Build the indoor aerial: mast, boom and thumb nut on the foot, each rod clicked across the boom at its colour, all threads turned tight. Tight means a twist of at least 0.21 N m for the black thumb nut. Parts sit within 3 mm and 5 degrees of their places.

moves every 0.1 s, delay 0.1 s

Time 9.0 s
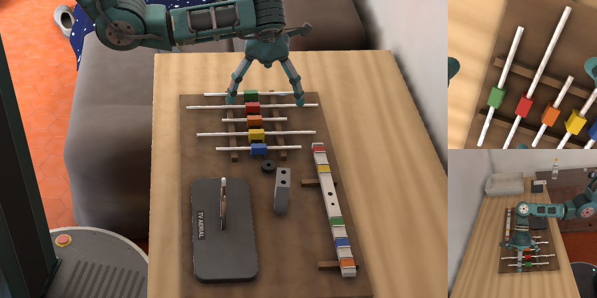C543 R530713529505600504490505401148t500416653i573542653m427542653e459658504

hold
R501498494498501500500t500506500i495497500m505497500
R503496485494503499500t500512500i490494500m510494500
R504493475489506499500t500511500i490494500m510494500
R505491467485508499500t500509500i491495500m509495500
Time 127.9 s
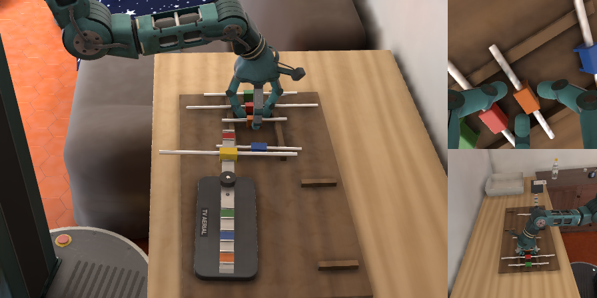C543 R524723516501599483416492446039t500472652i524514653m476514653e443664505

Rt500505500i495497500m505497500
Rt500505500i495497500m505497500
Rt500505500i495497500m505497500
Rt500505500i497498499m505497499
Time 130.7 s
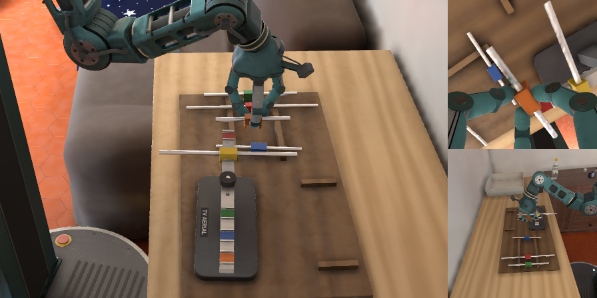C543 R520693479499599488414492449021t500481651i518510652m485508652e448663494

R493485447501502500500t501506497i488491493m507499497
R492486447t501506497i488490493m507499497
R492488446500501500500t501506498i488490494m507499498
R491490446500502500500t501506498i488490494m506499498
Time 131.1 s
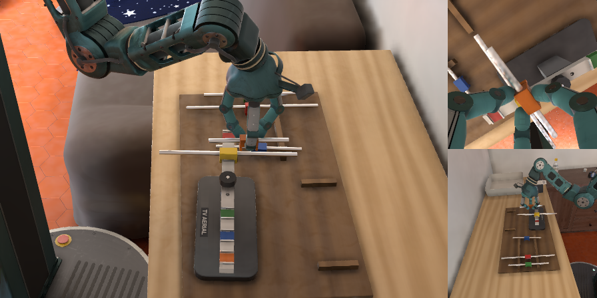C543 R518687457498599489413493451021t500481651i518510652m485509651e452660485

R491491446t501506498i488490494m506499498
R491492446501502500500t501506497i488490493m507499497
R490494445t501506497i488490493m506499497
R490498445501502499500t501506497i488490493m506500497
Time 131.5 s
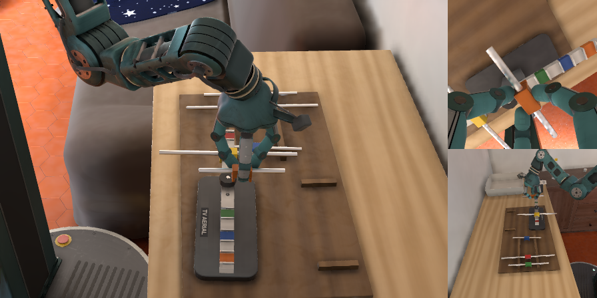C543 R514684434498600491412494453021t500481651i518510652m485509652e455655473

R490504446t501506498i488490493m506500498
R490512450501502499500t501506498i488490493m506500498
R491520458501502499500i488490493m506500498
R494525472501501499500t501506497i488490493m506500498
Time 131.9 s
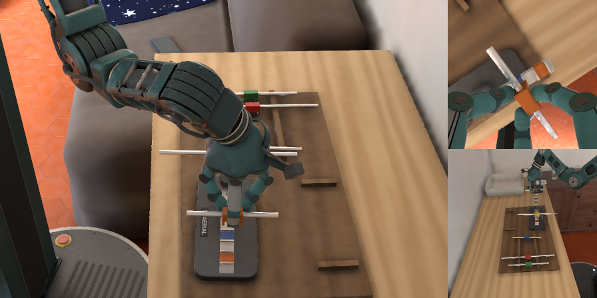C543 R510687413499600493411496455021t500481652i518510652m485509651e455648460

R497524486501501499500t501506497i488490493m506500498
R499515496t501506497i488490493m506500498
R500505500t501506497i488490493m506500498
Ri488490493m506500498
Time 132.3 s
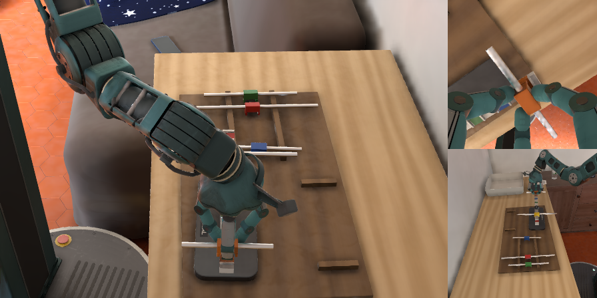C543 R509695407500600494410498456021t500481651i518510652m485509651e454646455

Rt501506498i488490493m506501498
R500501500t501506498i488489493m506501498
R500504499502500501500t501506498i488489493m506501498
R500507498503499502500t501506497i488489493m506501498
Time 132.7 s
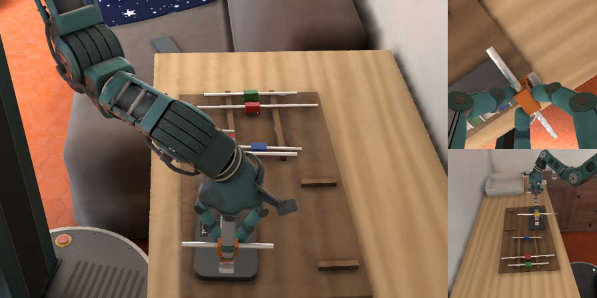C543 R509695407500600494410497456021t500481651i518510652m485509651e454646455

R500508499t501506497i488489493m506501498
R500507500501500500500i488489493m506501499
R500506500t501506498i488489493m506501499
R500505500t501505498i491492495m505501499
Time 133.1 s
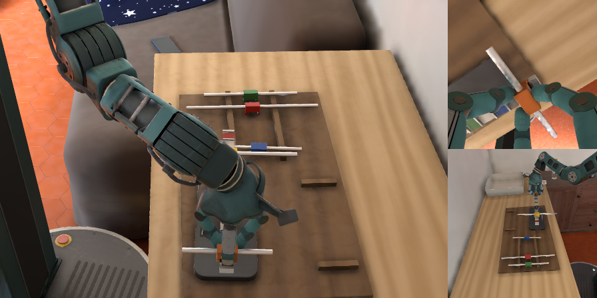C543 R509698407499600497410497456021t500481651i518510652m485509652e455644454

Rt500502499i497497498m502500499
Rt500499500i501500500m500500499
Rm499501500
Rt500498500i501501500m498501500
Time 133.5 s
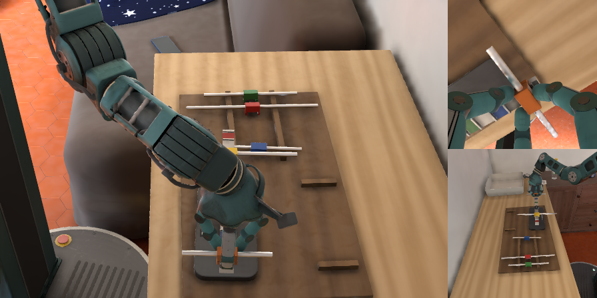C543 R509699407499600497410498456024t500480651i519511653m484509652e455644454

Rt500497500i501501500m497502500
Rt500496500i503501500m496502500
Rm496502500
Rm496502500
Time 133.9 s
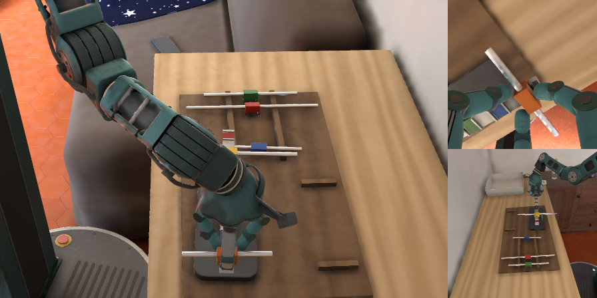C543 R509699407499600497410498456030t500477652i521512653m481511652e455644454

Rt500498501m497502501
R500499500
R500495500
R500491500t500499500
R499489497
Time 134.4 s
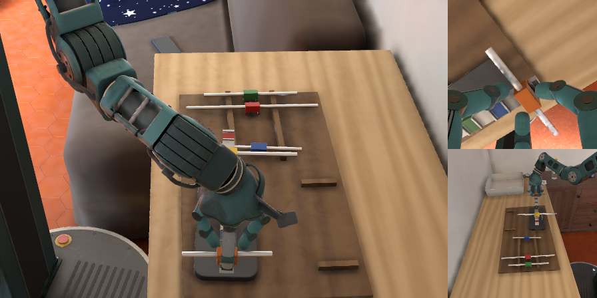C543 R509698407499600497410498456035t500474652i522513653m478513652e455644454

R498489495
hold
hold
R500500500
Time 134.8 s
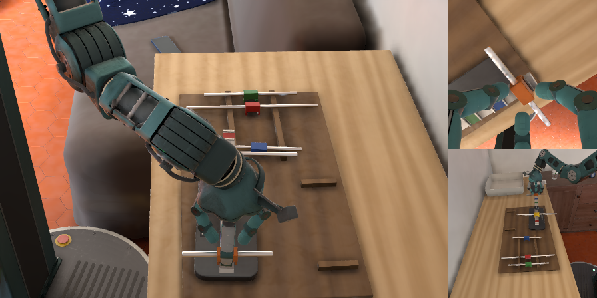C543 R508694405499600497410498456035t500474652i522513653m478513653e455643453

Rt500505500i495497500m504497500
hold
Ri495497500m505497500
Rt500505500i494497499m505497500
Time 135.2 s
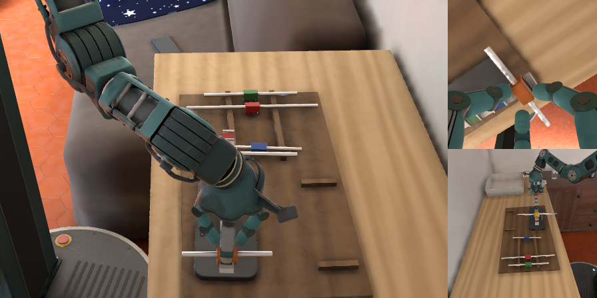C543 R508694405499600497410498456027t500478652i519511653m481511653e455643453

Ri495497499m505497500
Rt500505500i495497500m505497500
Rt500505500i496498500m505497500
Rt500505500i496498500m505497500
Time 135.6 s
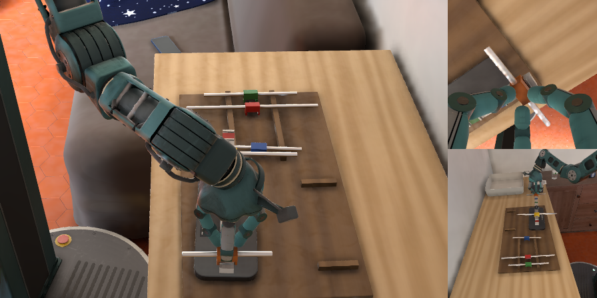C543 R508694405499600497410498456016t500483652i513508653m486508653e455643453

Rt500505500i495497500m505497500
Rt500505500m505497500
Rt500505500i495497500m505497500
Rt500505500i495497499m505497499
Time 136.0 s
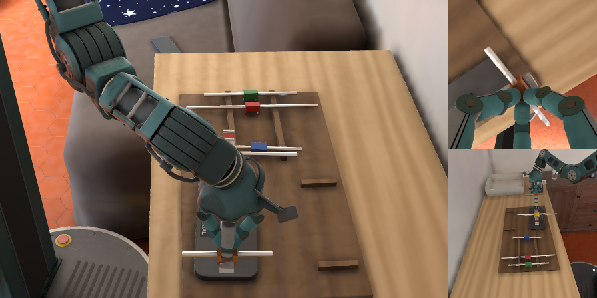C543 R508694405499600497410498456003t500489652i509505653m492505653e455643453

Rt500505500m504498499
Rt500502499m504498498
R500502500t500504498i494496497m507496497
R500504500m508496496
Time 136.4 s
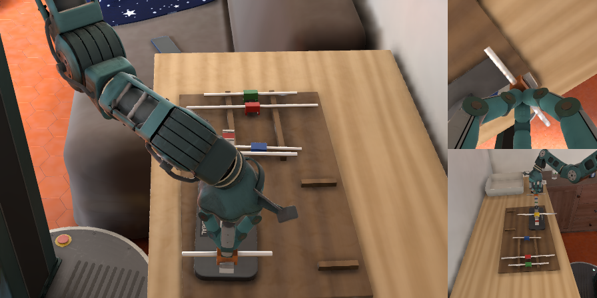C543 R508694405499600497410498456000t500492653i507504653m493504654e455643453

R500507500i493496497
R500508500t500504498
R500511500
R500514500
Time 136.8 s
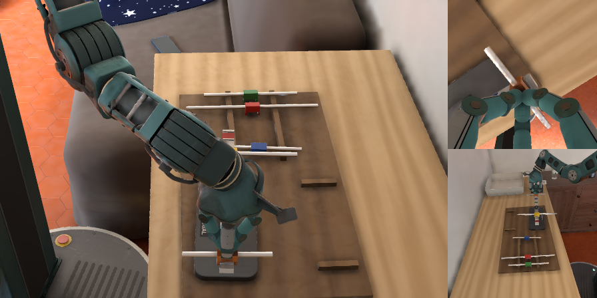C543 R508695405499600497410498456000t500492653i507504653m494504653e455643452

R500516500t500506498i492495496m508495496
R501516500t500509496i488493493m512493493
R500515500t500510495i487492492m514492492
R500510500
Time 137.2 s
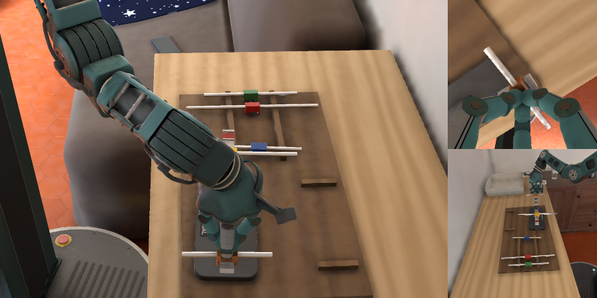C543 R508696405500600496410498456000t500492653i506504653m494504653e455643452

R501504500
R501496500
R500493500
R500493500
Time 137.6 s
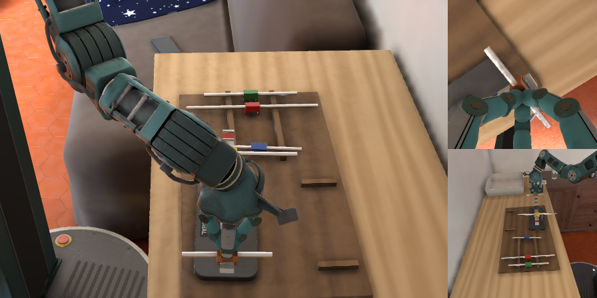C543 R509695405499600497410498456000t500493653i506504653m494503653e455643452

hold
hold
hold
R502489505501500500500t500506496i490494493m511494493
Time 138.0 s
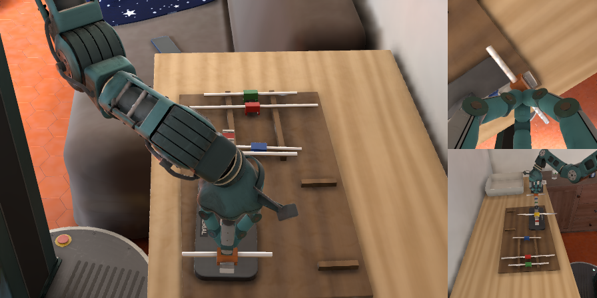C543 R508693405499600497410498456000t500493653i506504653m494503653e456643452

R503477513502499500500t500495498i502501497m499501497
R507473528502499500500t500483500i514508499m485508499
R510478543503499500500t500479501i519511500m481511500
R512487553503499500500
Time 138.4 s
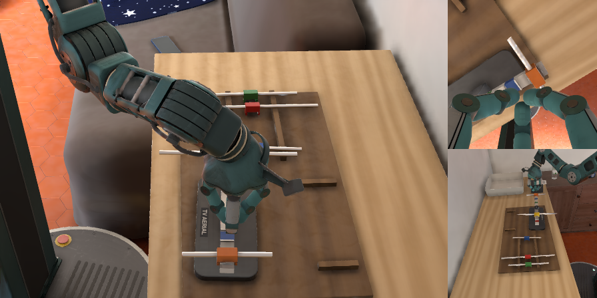C543 R510685413499600499411499455013t500483652i512507651m488507651e456644455

R512495556504499501500t500492500
R512501556504499501500
R513504555503499500500
R512507555503500500500
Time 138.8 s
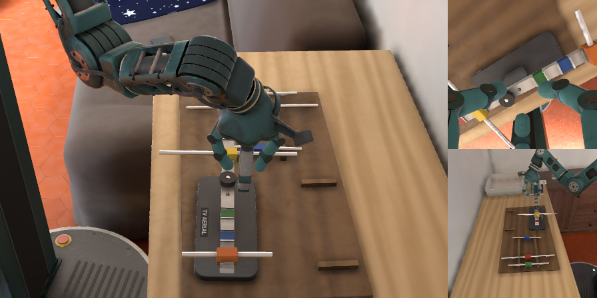C543 R515683436498600504412500453042t500471652i525515652m475514653e457651466

R511510555504500500500
R510512555504499499500
R510515554503499499500
R510519553503499500500
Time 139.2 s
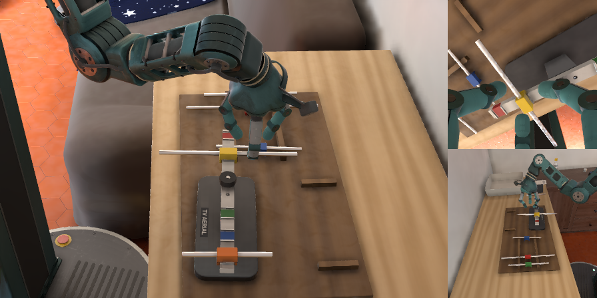C543 R520687459499600508412503453042t500471652i526515652m475514653e455657478

R510522551503499500500
R509527550504500499500
R507532546504500499500
R506538540504500499500
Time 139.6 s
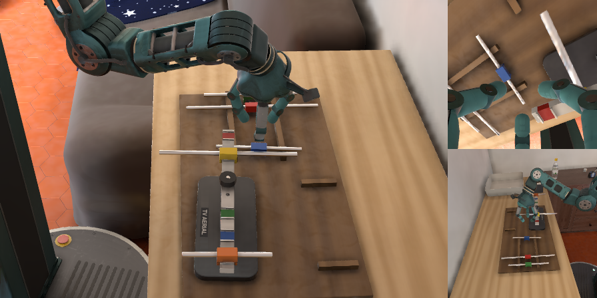C543 R523697481499599513412505452042t500471652i526515652m475514653e451661488

R505541533503500499500
R503538522502500499500
R501530511502500499500
R500516504
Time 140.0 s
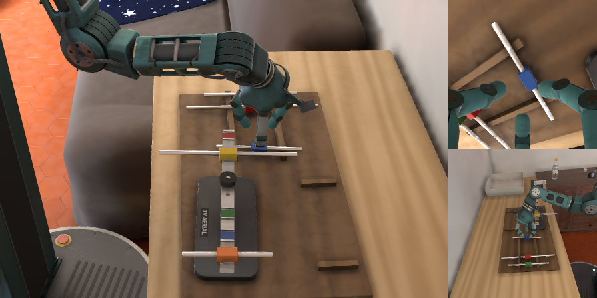C543 R525713493499599516412507452042t500471652i526515652m475514653e447663493

hold
R500500500
hold
R500501500
R501507498498500500500
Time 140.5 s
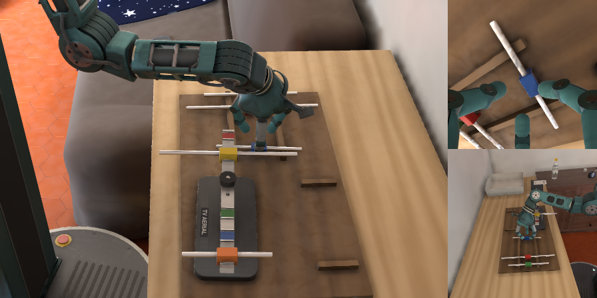C543 R525716494500599517412508452042t500471652i526515652m475514653e446663494

R502513497497501499500
R502515498
R500514500
R500508500
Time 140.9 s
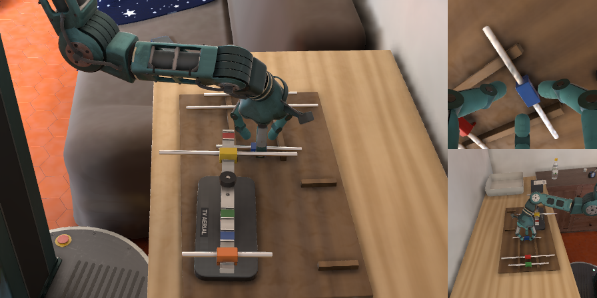C543 R525720493501599515412508453042t500471652i526515652m475514653e446663494

R500503500
hold
Rt500502500i498499500m503498500
Rt500505500i496498500m505497500
hold
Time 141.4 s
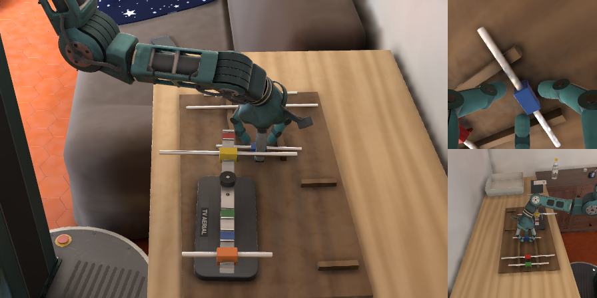C543 R526722493501599515412508453041t500471652i525515652m475514653e446663494

Rt500505500i496498500m505497500
Rt500505500i496498500m505497500
Rt500505500i496498500m505497500
Rt500505500i496498500m505497500
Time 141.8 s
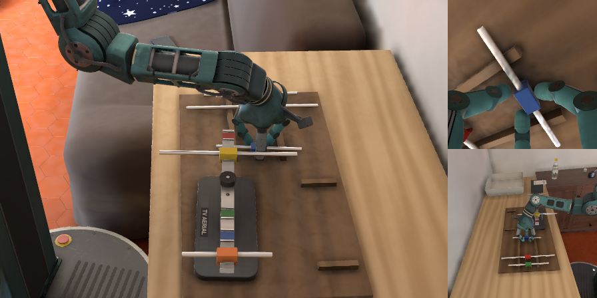C543 R526722493501599515412508453029t500477652i521512652m481511653e446663494

Rt500505500i498499500m503498499
Rt500501500i498499499
Rt500503498i493496497m507496497
Rt500506496i488493494m510494494
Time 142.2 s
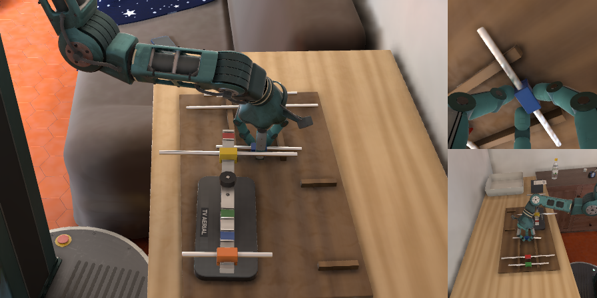C543 R526722493501599515412508453023t500481653i520511653m484509653e446663494

Rt500508496i487493494m511494494
Ri488493494
R500498500
R500496500
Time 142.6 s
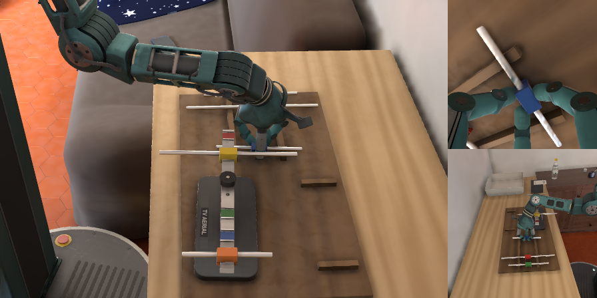C543 R525722493501599515412508453019t500484651i519511653m487508651e446663494

R500494500
R500493500
R500495500
hold
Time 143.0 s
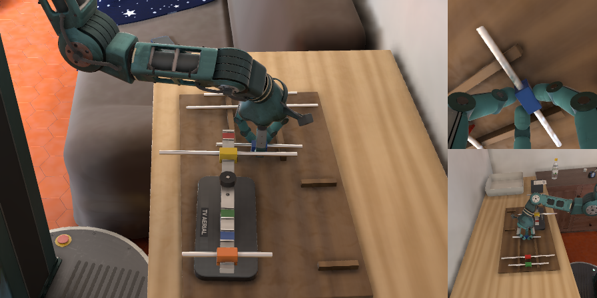C543 R525720493501599514412508453019t500484651i519511653m487508651e446663494

hold
R500485499499500501500
R499470496499501502500
R497456489498502502500
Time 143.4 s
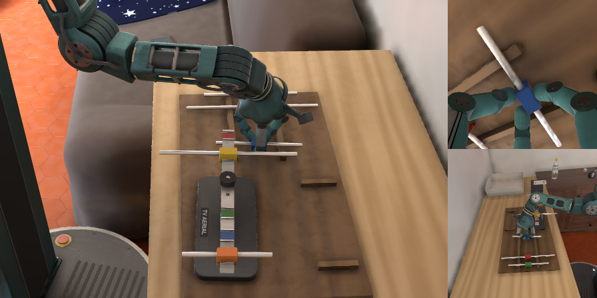C543 R525718493500599514412507453019t500484651i519511653m487507651e446663494

R493452481497502503500
R491454470497501503500
R490462460497501502500
R489471452496500501500
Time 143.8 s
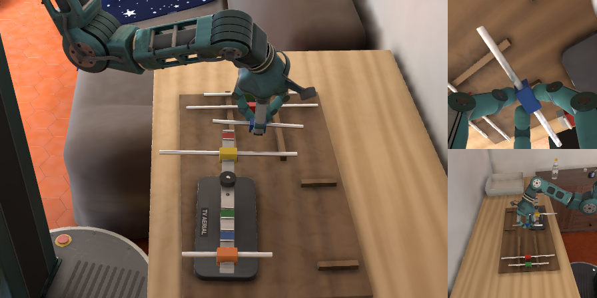C543 R523699485498599511411503455019t500484651i519511653m487507651e449662492

R489477447496500501500
R488483445496499501500
R488487445496499501500
R488490445496499500500
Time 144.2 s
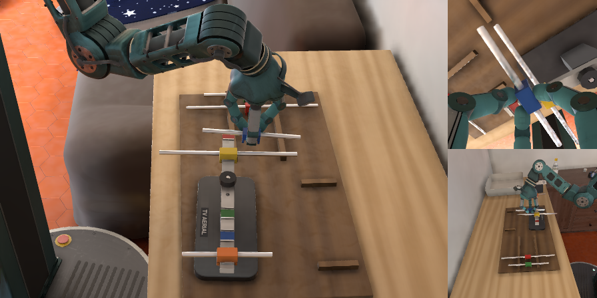C543 R519689464497600505411500455019t500484651i519511653m487507651e453659483

R488493444496500500500
R488496443496499500500
R488500443495499500500
R488507445495498499500
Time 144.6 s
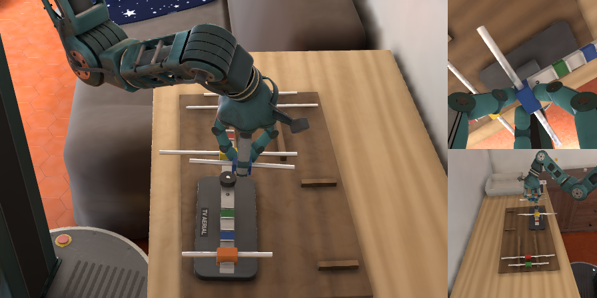C543 R514686440497600500411498454019t500484651i519511653m487507651e454655472

R488514451495498499500
R491520466495498499500
R495521481496499499500
R498514493
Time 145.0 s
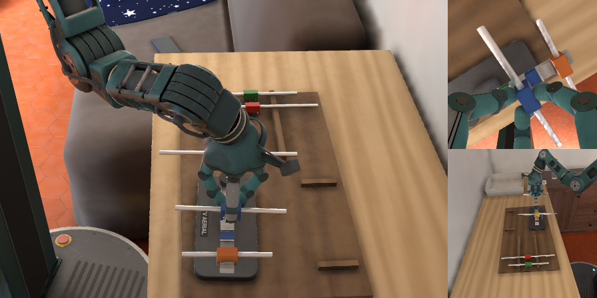C543 R509691420499600494412496452019t500484651i519511653m487507651e453651463

R500505498
hold
hold
R500504500501500500500
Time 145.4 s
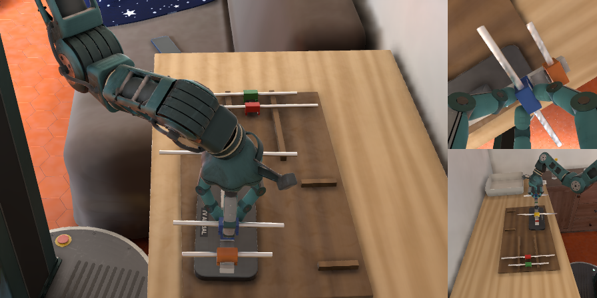C543 R509695418499600492413495452019t500484651i519511653m487507651e453652463

R499508500
R499508500501500500500
R499507500
R500506500
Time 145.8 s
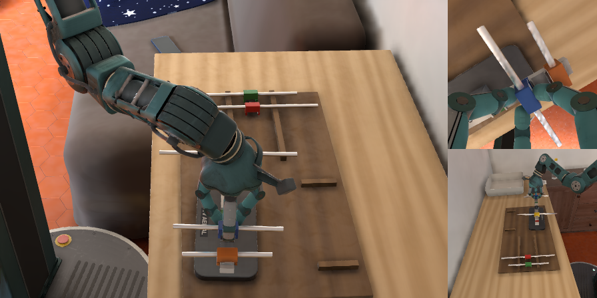C543 R509697418499600493413496452019t500484651i519511653m487507651e452652463

R500505500t500504498
R500503501t500501499i492495496m504498497
Rt500494501i498499499m496502500
R500501500t500490502i503502500m491505502
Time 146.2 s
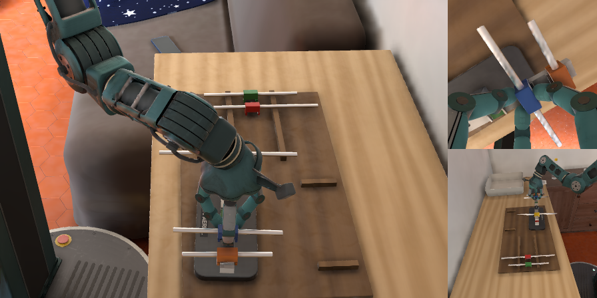C543 R509699418499600493413496452019t500484651i519511653m487507651e452652463

Rt500490502i503502500m490506502
Rt500493501i503502500m492505501
Rt500498500m496502500
hold
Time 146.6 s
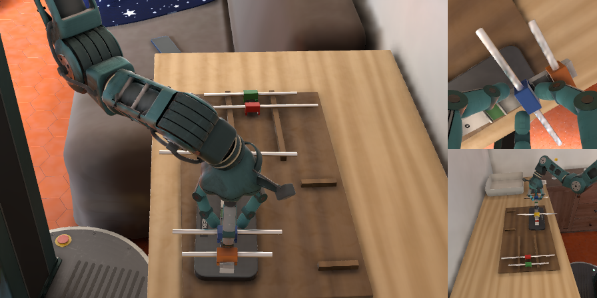C543 R509699418499600493413496452035t500474652i522513653m478513652e452652463

R500499500
R500495500
R500490500
R500488496
